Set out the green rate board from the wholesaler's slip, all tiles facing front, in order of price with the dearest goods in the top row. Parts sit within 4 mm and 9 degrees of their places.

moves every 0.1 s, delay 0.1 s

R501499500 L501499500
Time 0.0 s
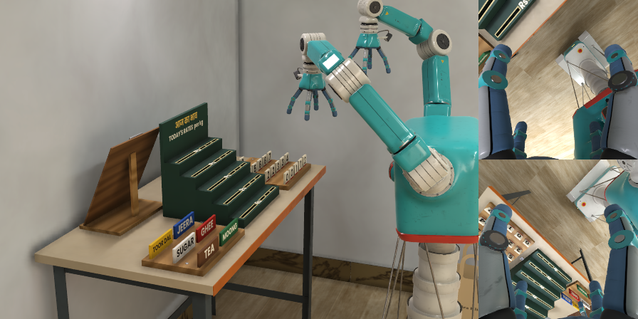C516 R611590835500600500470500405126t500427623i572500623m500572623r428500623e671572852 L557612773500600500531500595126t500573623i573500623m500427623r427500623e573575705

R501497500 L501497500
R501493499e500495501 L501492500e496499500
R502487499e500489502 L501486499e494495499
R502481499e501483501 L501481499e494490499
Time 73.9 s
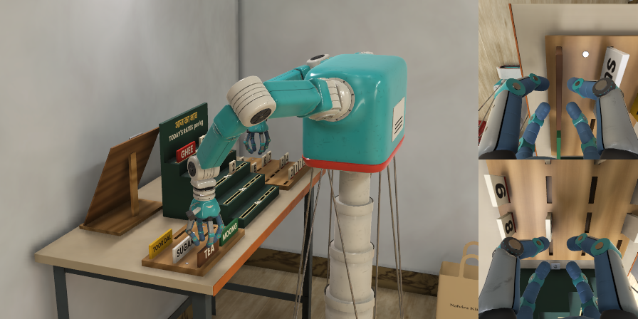C516 R516673877500600500539500408033t500477623i523500623m500523623r477500623e580599905 L474682683500600500408500461034t500523623i523500623m500476623r476500623e506576644

R513515548
R511514544
R508510535
R505506524
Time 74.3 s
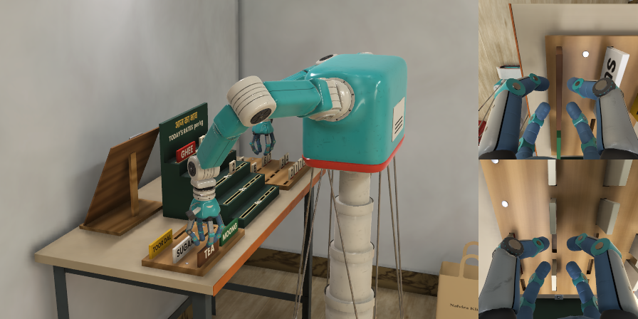C516 R522680898500600500539500408033t500477623i523500623m500523623r477500623e588600908 L474682683500600500408500461034t500523623i523500623m500476623r476500623e506576644

R502503512
R501501504
hold
hold
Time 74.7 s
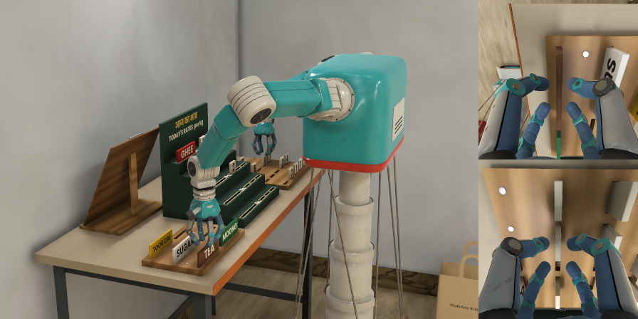C516 R523682905500600500539500408033t500477623i523500623m500523623r477500623e590601908 L474682683500600500408500461034t500523623i523500623m500476623r476500623e506576644

R500505499t500505500i495500500m500495500r504500500e496500499
R500511499
R500512500t500505500i495500500m500494500r504500500
R501511500t500505500i495500500m500494500r504500500
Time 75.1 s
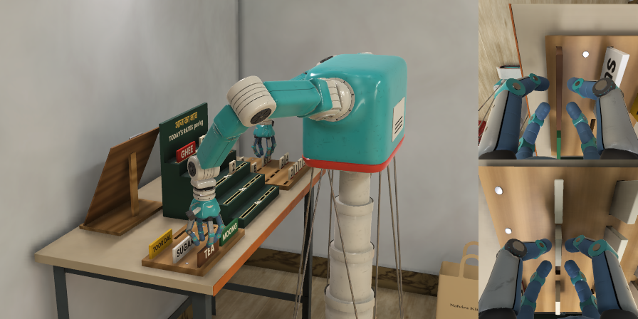C516 R523686905500600500539500408025t500481623i519500623m500520623r480500623e589602908 L474682683500600500408500461034t500523623i523500623m500476623r476500623e506576644

R501507500t500505500i495500500m500494500r504500500
R501504500t500505500i495500500m500494500r504500500
Rt500505500i495500500m500494499r504500500
Ri495500500m500494499r505500500
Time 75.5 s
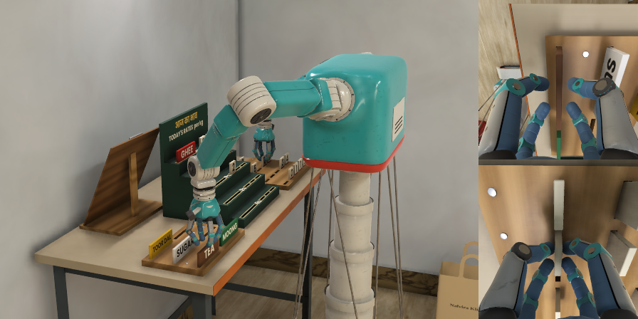C516 R523689905500600500539500408014t500486623i514500623m500513624r484500623e588604907 L474682683500600500408500461034t500523623i523500623m500476623r476500623e506576644

Rt500500499i500500499m500499499r505500500
R500497499t500505498i493500497m500493497r505500498
R500490498t500512494i484500491m500484491r513500492
R499482496t500517490i476500485m500476485r521500486
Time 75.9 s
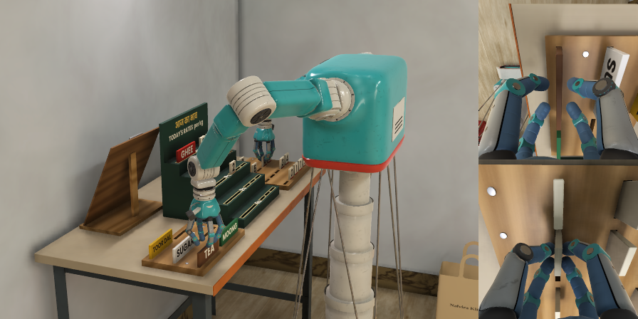C516 R523688905500600500539500408011t500488623i513500623m500512624r487500623e588604907 L474682683500600500408500461034t500523623i523500623m500476623r476500623e506576644

R497475488t500517489i476500484m500476483r522500485
R493471478i477500485m500477484r520500487
R490471467t500516490
R487473458
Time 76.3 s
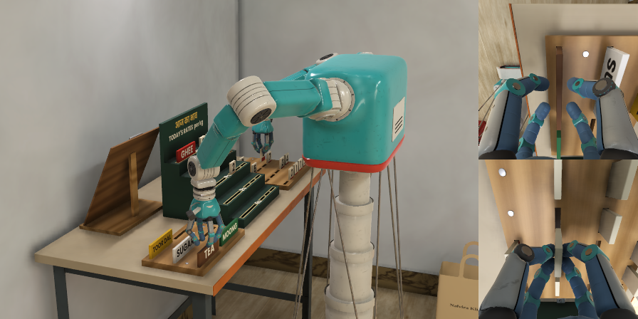C516 R521678898500600500539500408008t500489623i511500623m500510623r488500622e588599908 L474682683500600500408500461034t500523623i523500623m500476623r476500623e506576644

R486476453
R485479451
R485481451
R485482451
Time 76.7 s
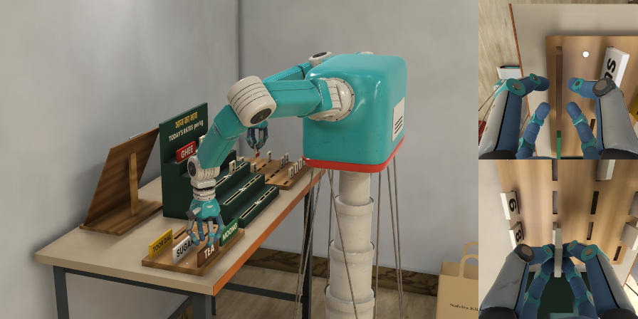C516 R514669878500600500539500408008t500489623i511500623m500510623r488500622e580597906 L474682683500600500408500461034t500523623i523500623m500476623r476500623e506576644

R486482451
R486482450e468497482
R485485450e466496479
R485489449
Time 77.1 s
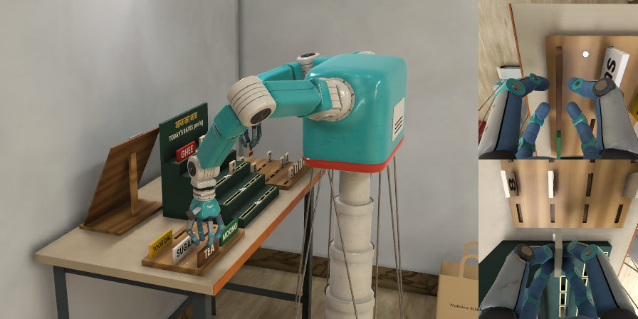C516 R507661857500600500539500408008t500489623i511500623m500510623r488500622e567597899 L474682683500600500408500461034t500523623i523500623m500476623r476500623e506576644

R485494449
R485498449
R486502452
R488503458
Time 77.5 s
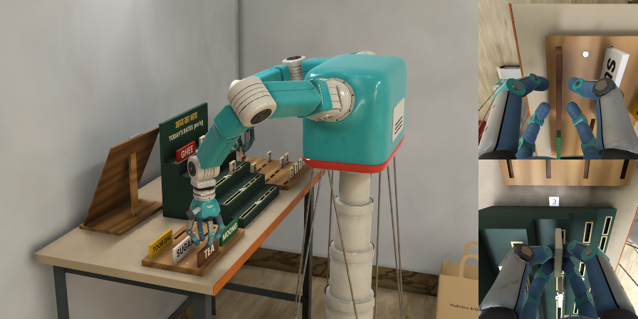C516 R500660835500600500539500408008t500489623i511500623m500510623r488500622e552598888 L474682683500600500408500461034t500523623i523500623m500476623r476500623e506577644

R491503469
R495501480
R498500490
hold
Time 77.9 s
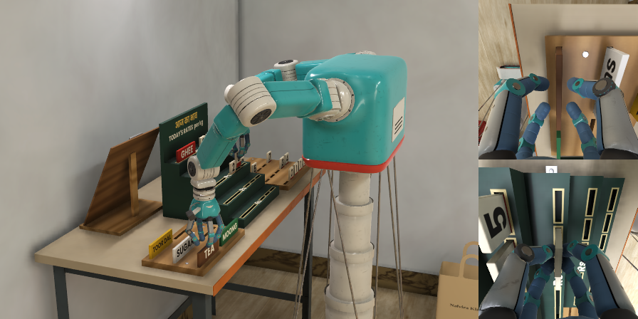C516 R497661823500600500539500408008t500489623i511500623m500510623r488500622e544600877 L474682683500600500408500461034t500523623i523500623m500476623r476500623e506577644

hold
hold
R501500500
R501501500
R501503500
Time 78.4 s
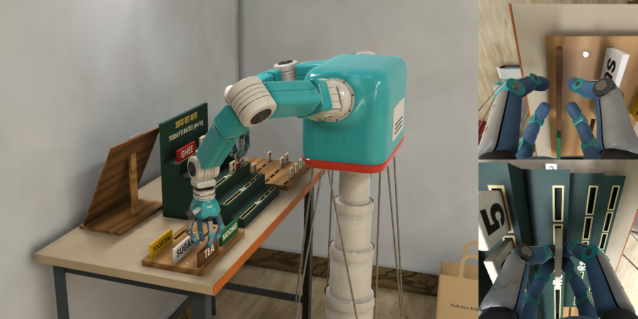C516 R497662823500600500539500408008t500489623i511500623m500510623r488500622e544600877 L474682683500600500408500461034t500523623i523500623m500476623r476500623e506577644

R501504500
R501505500
R501505500
R501504500
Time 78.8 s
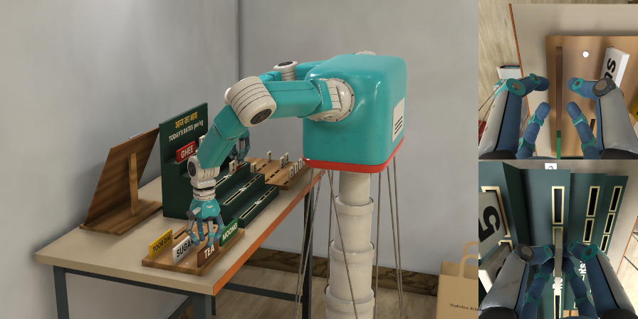C516 R497664823500600500539500408008t500489623i511500623m500510623r488500622e544601877 L474682683500600500408500461034t500523623i523500623m500476623r476500623e506577644

R501504500
R501504500
hold
R501500499
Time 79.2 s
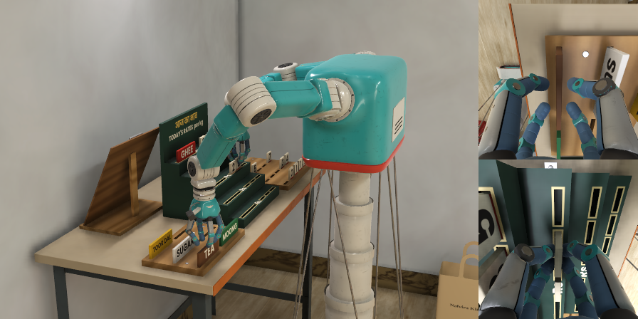C516 R497666823500600500539500408008t500489623i511500623m500510623r488500622e544603876 L474682683500600500408500461034t500523623i523500623m500476623r476500623e506577644

hold
hold
Rt500511494i484500491m501483490r515500492
Rt500503499i495500498m500495498r505500498
Rt500499500i501500500m500501500r499500500
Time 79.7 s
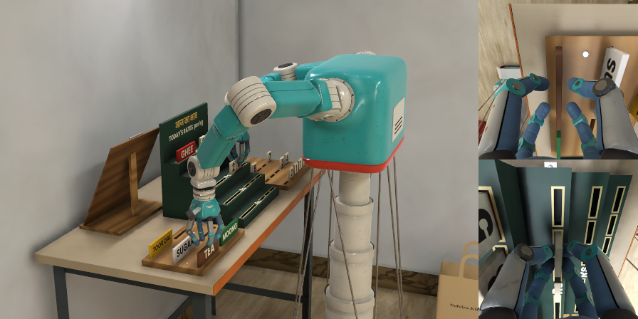C516 R497667823500600500539500408008t500489623i511500623m500511623r488500622e544603876 L474682683500600500408500461034t500523623i523500623m500476623r476500623e506577644

Rt500498500i502500500m500502500r498500500
Rt500497499i503500499m500503499r497500499
Rt500496499i504500499m500505499r496500499
Rt500490500i510500500m500511500r489500500
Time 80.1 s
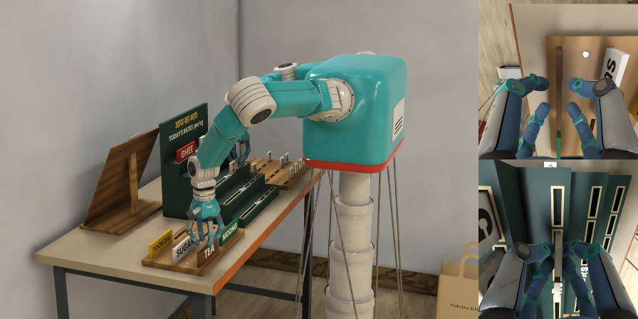C516 R497667823500600500539500408015t500485623i514500623m500514623r485500622e544603876 L474682683500600500408500461034t500523623i523500623m500476623r476500623e506577644

hold
Rt500495500m500506500r495500501
Rt500499500i502500500m500502500
R500497500
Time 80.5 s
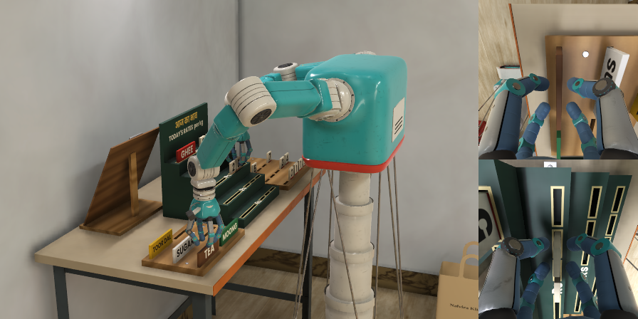C516 R497667823500600500539500408033t500477623i523500623m500523623r476500623e544603876 L474682683500600500408500461034t500523623i523500623m500476623r476500623e506577644

R501490501
R502483502
R507479505
R513480510
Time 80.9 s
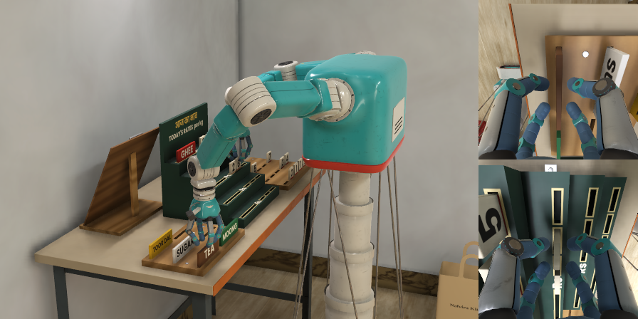C516 R497662824500600500539500408033t500477623i523500623m500523623r477500623e544601877 L474682683500600500408500461034t500523623i523500623m500476623r476500623e506577644

R523487519
R531497526
R536507529
R538515530
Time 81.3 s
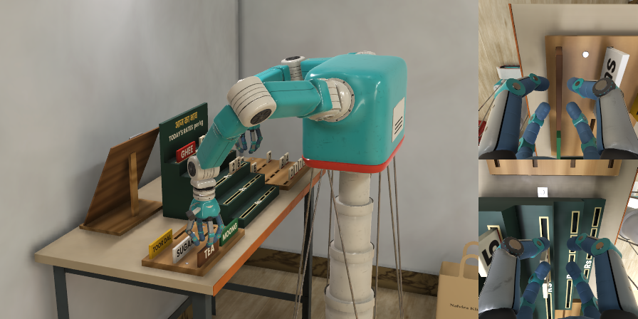C516 R508659832500600500539500408032t500477623i523500623m500523623r477500623e551598886 L474682683500600500408500461034t500523623i523500623m500476623r476500623e506577644

R537519530
R536521530
R536522529
R537522529
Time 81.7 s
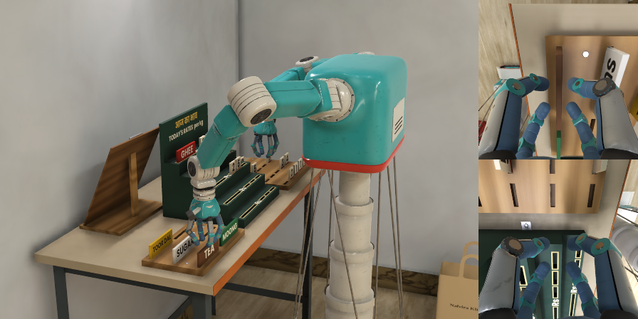C516 R524668845500600500539500408032t500477623i523500623m500523623r477500623e567600899 L474682683500600500408500461034t500523623i523500623m500476623r476500623e506577644

R536521529e539498519
R535521529
R533519527
R529517523
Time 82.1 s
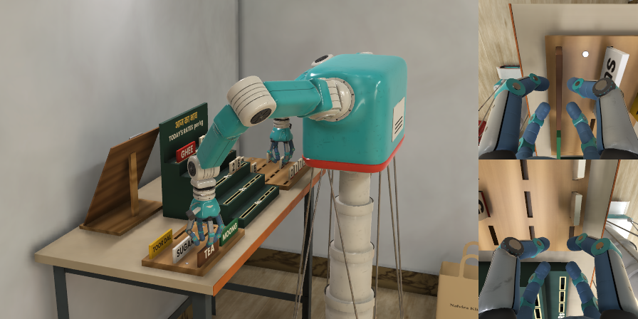C516 R539677858500600500539500408032t500477623i523500623m500523623r477500623e584601907 L474682683500600500408500461034t500523623i523500623m500476623r476500623e506576644

R521512516
R513507510
R506502505
hold
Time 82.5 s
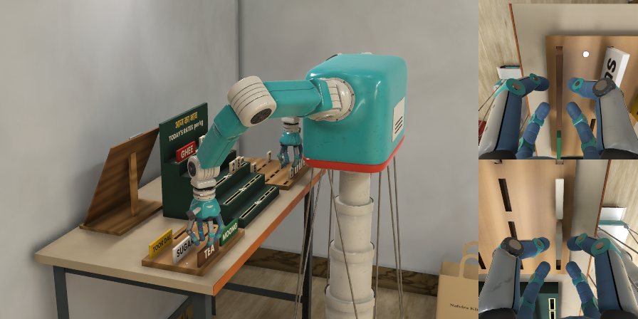C516 R547682864500600501539501408032t500477623i523500623m500523623r477500623e594600909 L474682683500600500408500461034t500523623i523500623m500476623r476500623e506576644

hold
R500500499 L500500500t500499500i499500500r502500500
R500506499t500505500i496500500m500496500r504500500 L500507500t500495500i495500500m500504500r506500500
R501512500499500500500 L500514500t500495500
R501513500t500505500i496500500m500496500r504500500 L501514500t500495500i495500500m500504500r506500500
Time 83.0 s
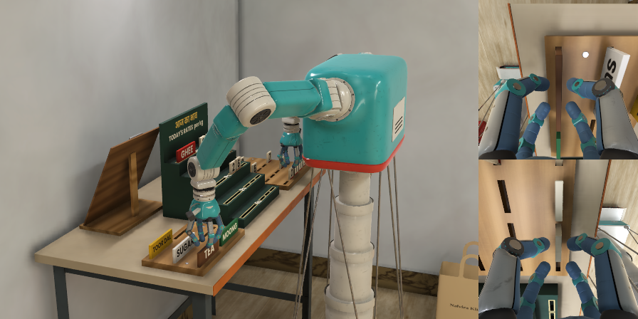C516 R547684864500600500539500408031t500478623i522500623m500522623r477500623e595601909 L474683683500600500408500461032t500522623i522500623m500477623r478500624e505577644

R500510500t500505500i496500500m500495500r504500500 L501511500t500495500i495500500m500505500r506500499
R501507499t500505500i496500500r504500500 L501507500t500495500i495500500r506500499
R501504500t500505500i496500500m500495500r505500500 L500504499t500495500i495500500m500505500r506500500
R500501500t500505500i495500500m500495500r505500500 Lt500495500i495500500m500505500r505500500
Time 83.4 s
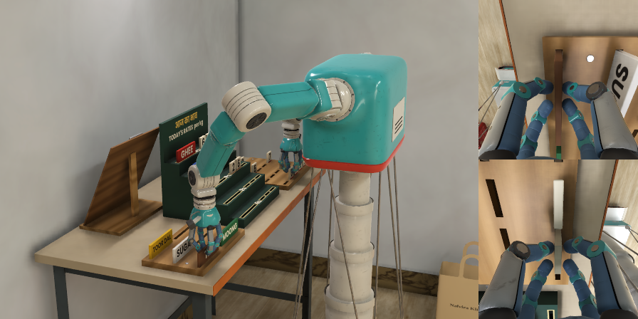C516 R547689864500600500539500408019t500485623i517500623m500517623r482500623e595604909 L474689683500600500408500461020t500515623i516500623m500482623r485500623e503580646

Rt500505500i495500500m500495500r505500500 Lt500495500i499500500m500505500r505500500
Rt500499500i499500500m500499500r505500500 Lt500499499i498500499m500501499r502500499
R500498500i501500500r505500500 L501497500t500493496i488500494m500510495r511500494
R500494500t500506497i493500497m500493497r506500497 L501490501t500487492i479500488m500518489r519500488
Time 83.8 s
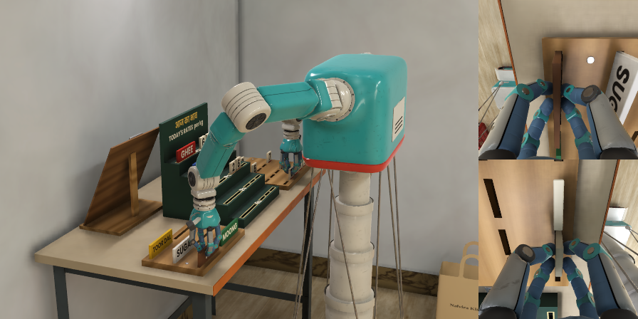C516 R547689864500600500539500408013t500488624i515500624m500514624r487500624e594604909 L474689683500600500408500461014t500512624i515500624m500485624r488500624e503581646

R500489500t500513494i483500491m500483491r514500491 L500480502t500483490i475500484m500524485r524500484
R499483499t500518490i475500485m500476484r522500484 L500468507m500522486
R497479497i476500485m500475484r522500485 L501459514
R491479493m500476485 L501463522
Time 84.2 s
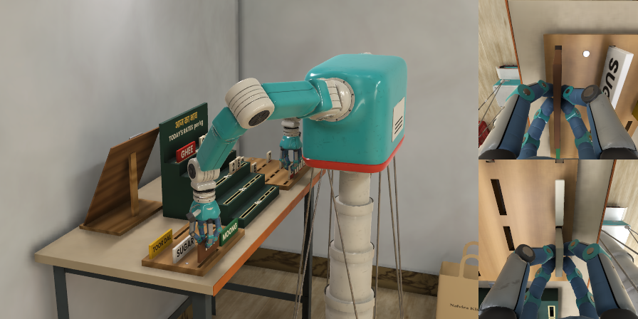C516 R546685864500600500539500408008t500490623i513500623m500512623r490500622e595602909 L474682684500600500408500461009t500510622i512500623m500487622r490500623e506577644

R485480490 L501473531500500499500
R479482486t500516490e477496495 L501483542
R474483484e471497492 L502488551e472502524
R473483482 L502490554e469503530
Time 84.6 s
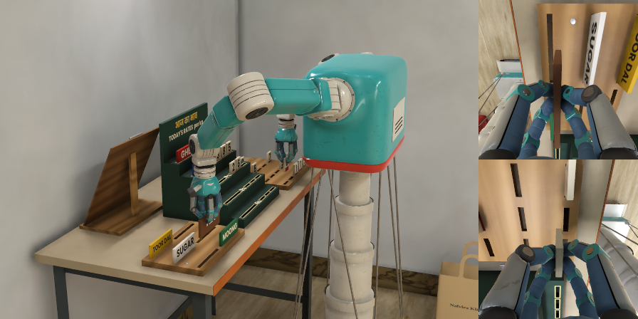C516 R540677860500600500539500408008t500490623i512500623m500512623r490500622e589600908 L474670697500600500408500461009t500510622i512500623m500487622r490500623e504574646

R473483482 L503490554e470504532
R474483481 L503490554e471505535
R473482482 L502490554e472504540
R473483482 L502490554
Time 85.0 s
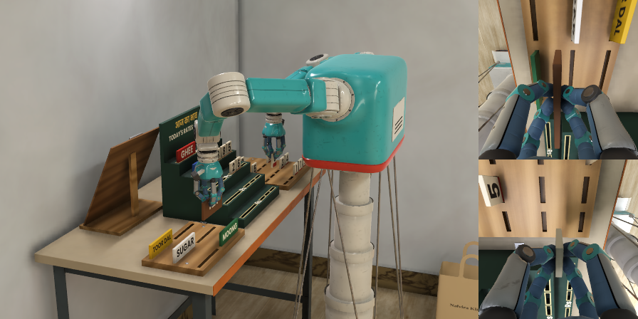C516 R529670852500600500539500408008t500490623i512500623m500512623r490500622e576599904 L476666721500600500408500461009t500510622i512500623m500487622r490500623e491576660

R473483482 L502490554
R473483482r520501487 L502490554
R473485481 L503491553
R474489481 L503491554e487500549
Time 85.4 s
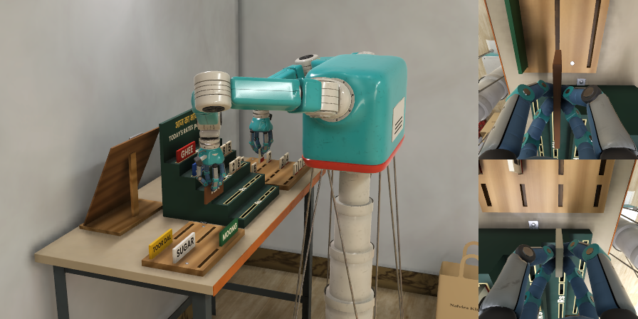C516 R516663845500600499539499408008t500490623i512500623m500512623r490500622e565598898 L476662744500600500408500461009t500510622i512500623m500487622r490500623e481577679

R475494482 L503493553e490501550
R478498485501500500500 L503497550
R482500488 L502500545
R488502491 L502503533
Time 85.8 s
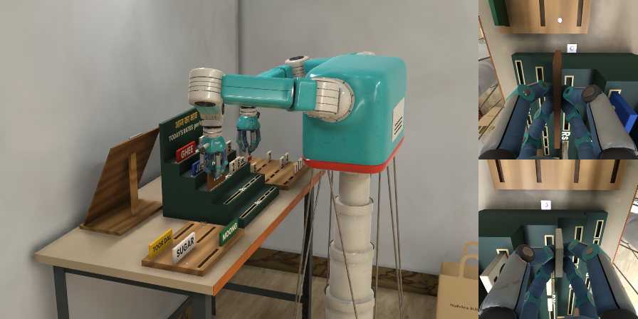C516 R505661837500600500539500408008t500490623i512500623m500512623r490500622e554598889 L478660767500600500408500461009t500510622i512500623m500487622r490500623e477579700

R492501494 L501502522
L501501510
hold
R501498499
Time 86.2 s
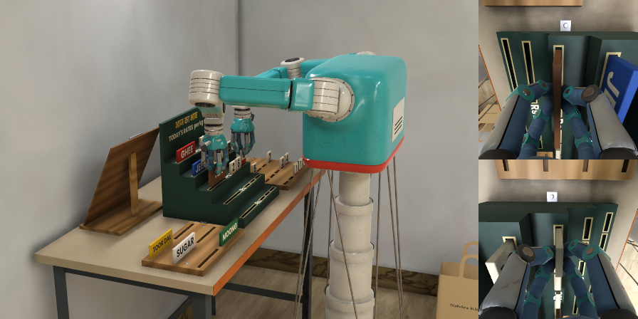C516 R501662835500600500539500408008t500490623i512500623m500512623r490500622e551599886 L478661777501600500408501461009t500510622i512500623m500487622r490500623e477581710

Ri477501485m499476485r520501488
Ri477501485m499476485r520501488 L501499499
R501500500i477501485m499476485r520501488 L500501499
R501503500i477501485m499476484r520501487 L500503498
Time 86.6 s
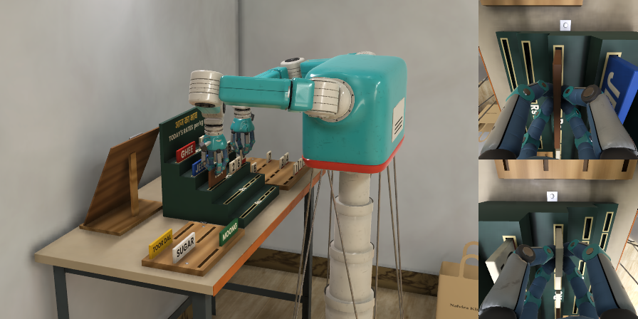C516 R501662835500600500539500408008t500490623i512500623m500512623r490500622e551599886 L478662777501600500408501461009t500510622i512500623m500487622r490500623e476581710

R501504500i477501485m499476484r520501487 L500504499
R501504500i477501485m499476484r520501487 L501504499
R501504500i477501485m499476484r519501488 L501504500
R501505500i477501485m498476484r519501488 L501504500
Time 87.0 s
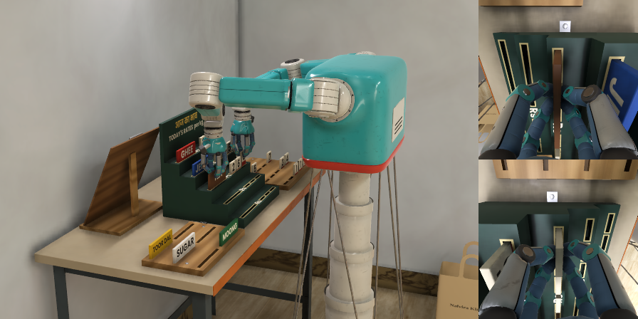C516 R501664835500600500539500408008t500490623i512500623m500512623r490500622e551600886 L478664777500600500408500461009t500510622i512500623m500487622r490500623e476583710

R501505500i477501485m498476484r519501488 L501505499
R501504500i477501485m498476484r519501488 L501505499
R501502500i477501485m498476484r519501488
Ri477501485m498476484r519501488 L501500500
